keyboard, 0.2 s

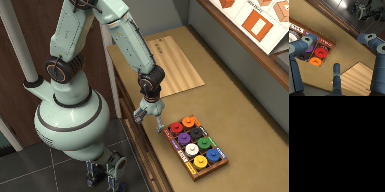R -1 916 664, 0 100 0, -47 0 88, 90, tips 0 -53 146, 46 26 147, -46 26 146. Base. Camera 1090, -3 75 66, 100 4 0

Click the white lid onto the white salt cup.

esc
